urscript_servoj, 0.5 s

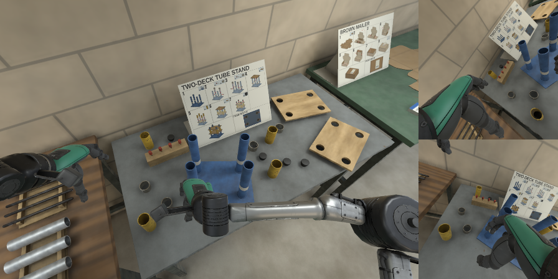R joints 120 15 -84 111 -107 76 -87, 428 153 203, -11 27 -96, 97 24 -4, 60, tips 15 9 124, 24 85 126, 6 84 125, -10 40 66, -21 39 59. L joints 77 86 -18 114 89 -98 26, 447 381 320, 0 0 -100, -100 0 0, 96, tips 15 12 123, 21 -106 124, 4 -106 125, -13 -107 122, -28 -104 102. Torso joints 141. Base. Camera 232 48 770, 61 8 -79, 8 -100 -4
servoj([2.0938, 0.2562, -1.4710, 1.9372, -1.8711, 1.3257, -1.5215]) # right
rq_move(95) # right
set_thumb([0.015, 0.009, 0.124]) # right
set_index([0.024, 0.085, 0.126]) # right
set_middle([0.006, 0.084, 0.125]) # right
set_ring([-0.010, 0.040, 0.066]) # right
set_little([-0.021, 0.039, 0.059]) # right
servoj([1.3481, 1.4967, -0.3145, 1.9978, 1.5587, -1.7090, 0.4528]) # left
rq_move(0) # left
set_thumb([0.015, 0.012, 0.123]) # left
set_index([0.021, -0.106, 0.124]) # left
set_middle([0.004, -0.106, 0.125]) # left
set_ring([-0.013, -0.107, 0.122]) # left
set_little([-0.028, -0.104, 0.102]) # left
set_torso([0.141])
set_base([0.000, 0.000, 0.0000])

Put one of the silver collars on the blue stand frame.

servoj([1.9067, 0.0279, -1.5791, 1.6755, -2.0395, 1.0544, -1.5083]) # right
set_index([0.024, 0.084, 0.125]) # right
set_little([-0.021, 0.040, 0.059]) # right
servoj([1.3514, 1.4882, -0.3150, 1.9971, 1.5536, -1.7153, 0.4550]) # left
set_base([0.000, 0.000, 0.0001])
